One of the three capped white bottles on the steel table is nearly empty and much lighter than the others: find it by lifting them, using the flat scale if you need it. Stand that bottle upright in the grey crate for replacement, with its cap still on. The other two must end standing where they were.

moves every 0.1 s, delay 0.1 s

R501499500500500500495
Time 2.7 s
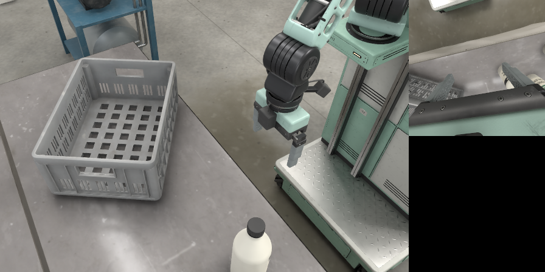C548 R536657385500600500552500415110e580538426

R499497493500499501500
R496494483499497501486
R492490470498495502500
R488487460497494503477
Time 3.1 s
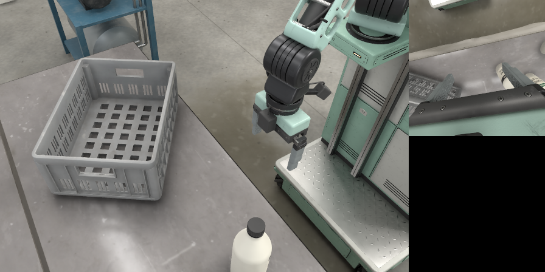C548 R534655378499600499555500416095e580540424

R487485455497493504500
R486485453497493504492
R486484452497493504500
R486484452497493503491
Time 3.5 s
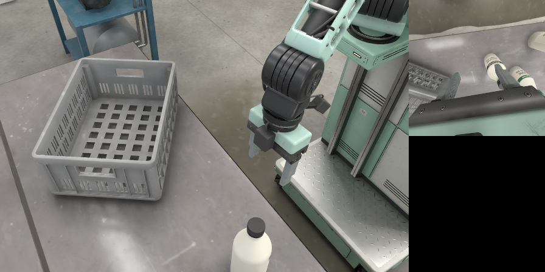C548 R528649360494600495563500422079e578545418

R486486452497493503500
R487490452497493504496
R489497458498494503500
R491505468498496503500
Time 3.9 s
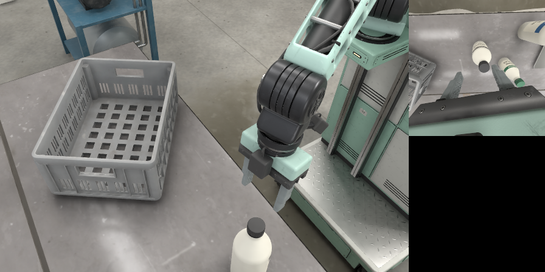C548 R523646341491599491570500428066e575554410

R494508481
R498505492499499501500
hold
hold
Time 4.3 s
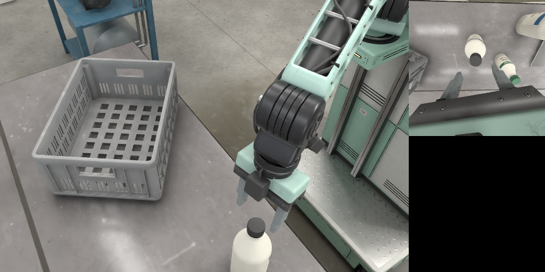C548 R521648336490599490571500430066e574559407

hold
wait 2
R502498501
R502497501
hold
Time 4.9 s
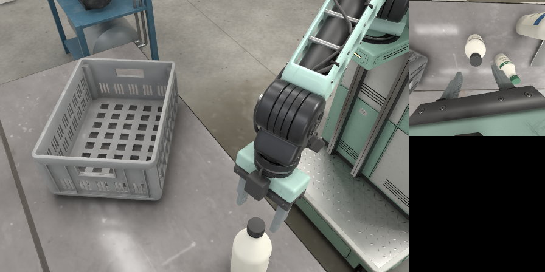C548 R522648336490599489571500430066e574558407

hold
R501501500
R501510501
R501521502
R501528502
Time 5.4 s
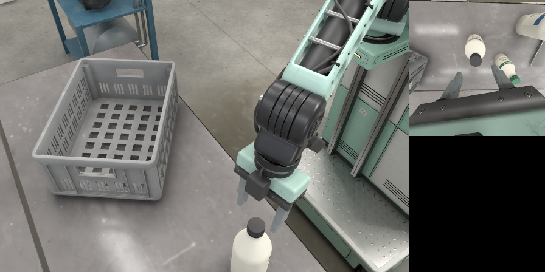C548 R522650336490599490571500430066e574559406

R501528501500500500486
R501525501
R501519501
R501511501
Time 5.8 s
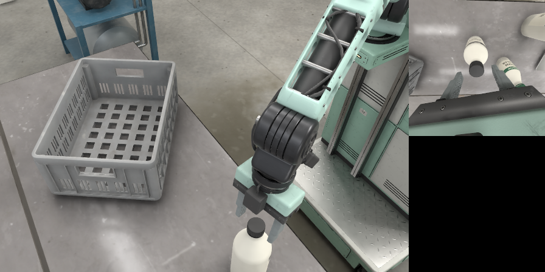C548 R522661337490599490571500430066e572563404

hold
hold
R501498500500500500460
R501498500500500500460
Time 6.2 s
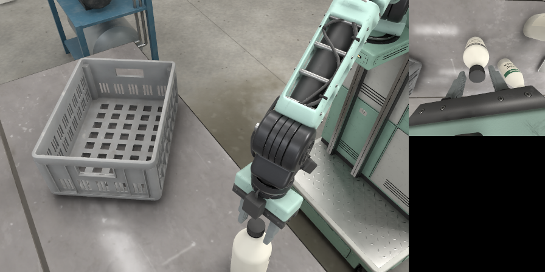C548 R522663337490599490571500430037e572564404

R501498500500500500490
R501499500499500500490
R501497500499500500490
R501489501
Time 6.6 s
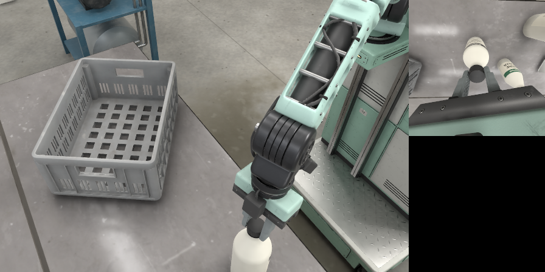C548 R522663337490599489571500430032e572564404

R501480500
R500473500
R500473500
R500481501
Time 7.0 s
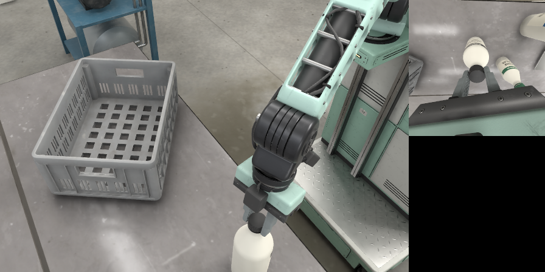C548 R522656337490599489571499430032e573560406

R501492501
hold
hold
hold
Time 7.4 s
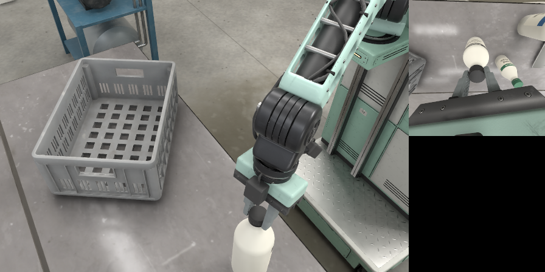C548 R522653337490599489571499430032e573559407

R495491511500501501500
R489482522500503501500
R481473534500505500500
R478469540501506499500
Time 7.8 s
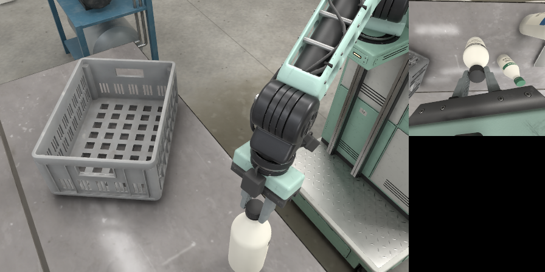C548 R519648342489599489569500428032e573554411

R475466544501507500500
R475465545500507500500
R475465545500506500500
R475465545500506500500
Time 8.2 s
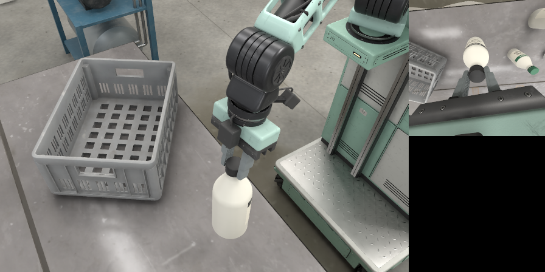C548 R509636359488599490562500422032e571545423

R475466545500507500500
R474467545500507500500
R471469545500507500500
R469472544500507500500
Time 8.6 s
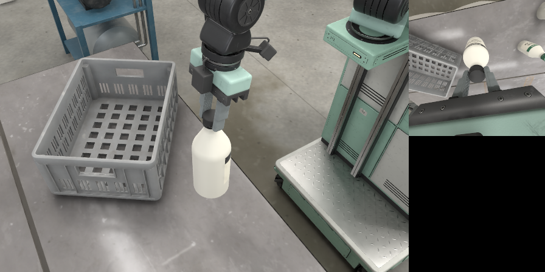C548 R498623377488599491555499417032e570539433

R464477544501507500500
R461481542501507500500
R458487541500507501500
R456490540500507501500
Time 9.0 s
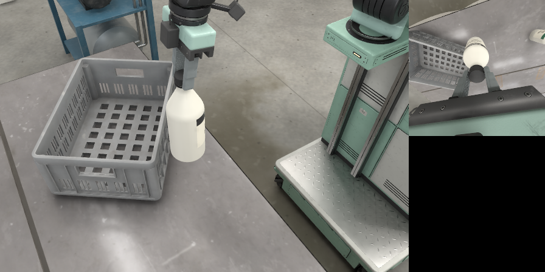C548 R483614394487599493547500412032e563540438

R454495539500507500500
R453497537500507500500
R452499537500507501500
R452501536500507501500
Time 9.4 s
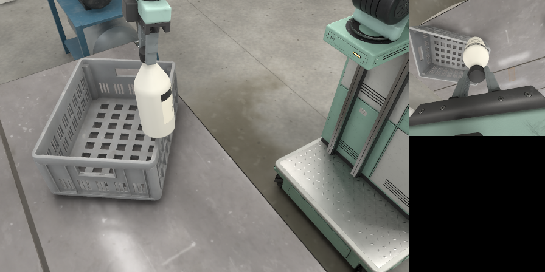C548 R464613409487599494538500407032e550549442

R454511535500508501500
R458522532500507500500
R468536524500505500500
R479548516
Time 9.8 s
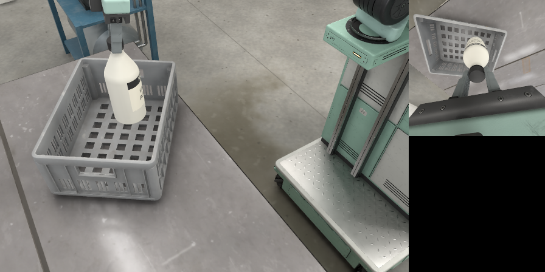C548 R446619422486599496529500404032e536564446

R490555508e491517496
R497558503
R501556500
R502553500
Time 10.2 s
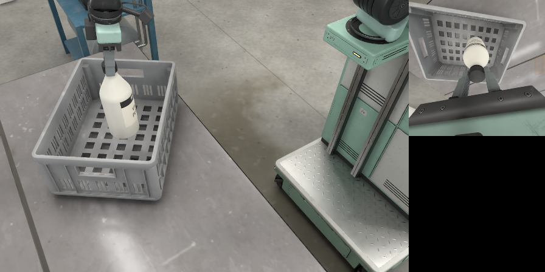C548 R442641426486599496528500404032e532570445

R502542499
R501530499
R501519500
R501513500
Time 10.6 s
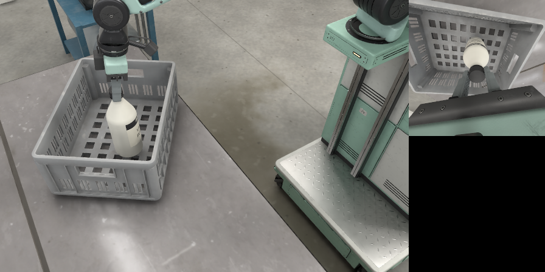C548 R442658425486599496528500404032e530575444

R501506500
hold
hold
R501499500500500501539
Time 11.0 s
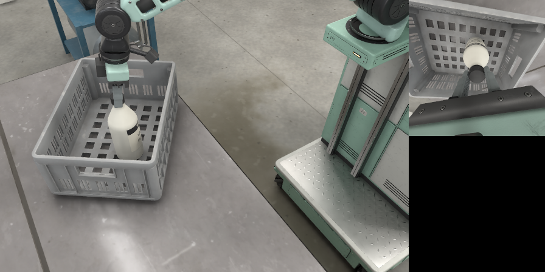C548 R442660425486599496528500404032e530576444

hold
R501499500500500500500
R501499500
hold
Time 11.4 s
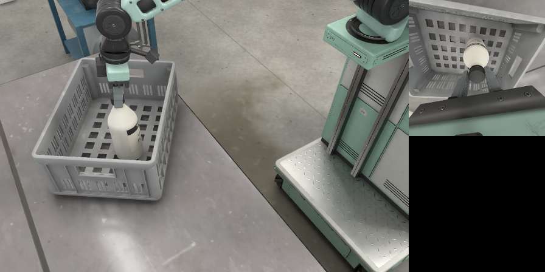C548 R442660426486599496528500404065e530576444

hold
R501492500
R501480500
R503466500
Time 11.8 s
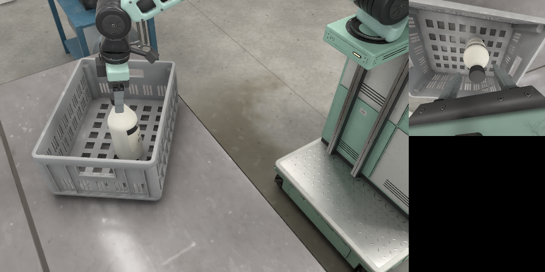C548 R442659426486599496528500404071e530574444

R506456501
R514452503500500500512
R523454506
R527461508500500500518
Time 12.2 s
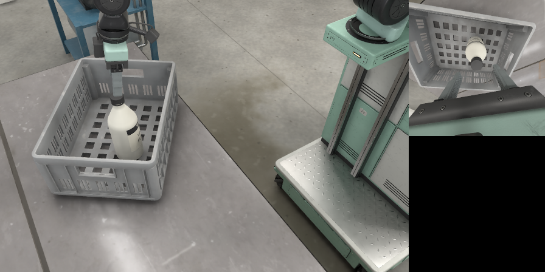C548 R445642426486599496528500404071e537563445

R526469508
R518480505
R510490502
hold
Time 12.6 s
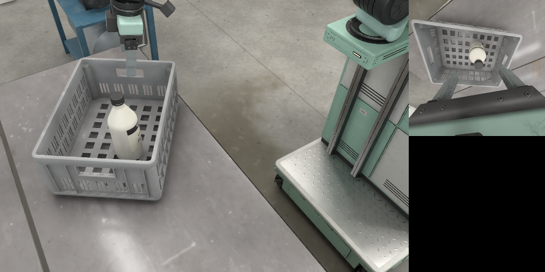C548 R454632429486599496528500404089e544553447

hold
hold
hold
hold
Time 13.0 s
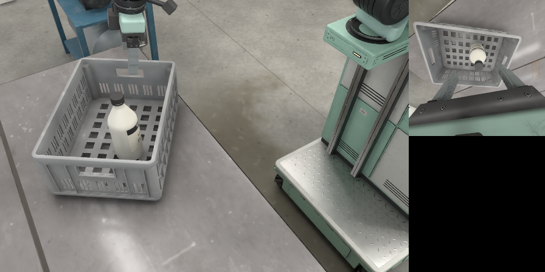C548 R454632429486599496528500404089e544553447

hold
hold
R501498499
hold
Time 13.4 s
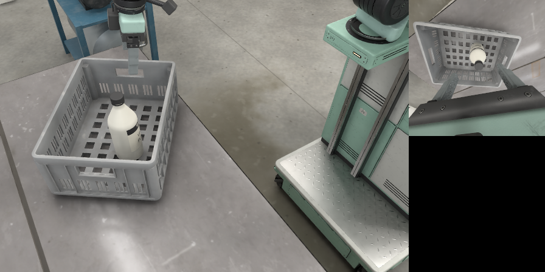C548 R454632429486599496528500404089e544553447

hold
hold
hold
hold
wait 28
done
